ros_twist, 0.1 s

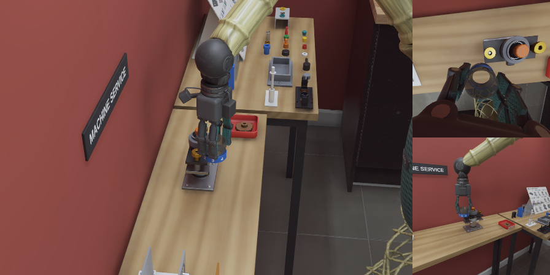R 675 52 168, 0 -1 -100, -42 -91 1, 55. Camera 585 1256 1002, 8 -83 -56, -100 -9 -1

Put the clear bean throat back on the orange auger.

twist: {linear: {x: 0.087, y: -0.163, z: 0.150}, angular: {x: -0.02, y: 0.06, z: 0.85}}
gripper: {position: 0.052}
